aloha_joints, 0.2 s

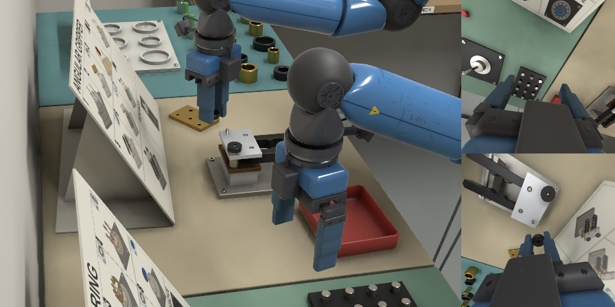R joints 0 21 81 0 -103 -128, 564 -217 113, 0 0 -100, 79 62 0, 24. L joints 0 18 95 0 -113 14, 534 217 162, 0 0 -100, 24 -97 0, 94. Torso joints 803. Base. Camera 819 961 770, -20 -83 -52, -98 22 4
[0.005, 0.317, 1.662, 0.004, -1.981, 0.240, 1.00, 0.004, 0.374, 1.418, 0.000, -1.797, -2.239, 0.26, 0.803, 0.000, 0.000, 0.000]

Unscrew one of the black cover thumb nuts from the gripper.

[0.005, 0.316, 1.665, 0.004, -1.982, 0.240, 1.00, 0.025, 0.402, 1.344, -0.001, -1.742, -1.816, 0.00, 0.803, 0.000, 0.000, 0.000]
